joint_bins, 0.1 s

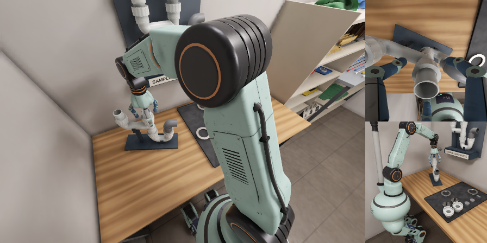R joints -15 20 89 -3 63 139, 486 133 243, 0 0 -100, -54 -84 0, 92, tips 0 -53 146, 47 27 146, -46 29 147. Torso joints 246. Base. Camera 42 174 708, 56 -30 -78, -47 -88 0

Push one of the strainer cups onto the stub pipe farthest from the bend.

128 127 127 128 129 128 166 128 128 128 128 128 128 128 128 128 128 128 128 128
